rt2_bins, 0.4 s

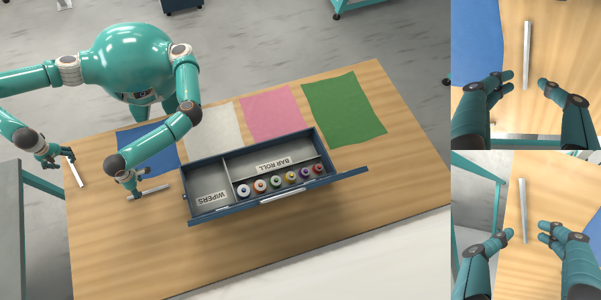R 446 -294 105, -1 -1 -100, -46 89 0, 39, tips 0 -29 145, 12 27 146, -12 27 146. L 586 8 106, 1 1 -100, 98 20 1, 39, tips 0 28 146, 12 -28 147, -12 -28 146. Base. Camera 928 330 1180, -39 3 -92, 12 99 -2

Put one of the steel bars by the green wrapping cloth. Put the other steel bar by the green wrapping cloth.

0 128 124 99 128 128 126 196 128 129 128 128 127 128 128 127 128 127 135 97 128 128 128 201 128 123 127 128 131 127 128 130 127 128 128 128
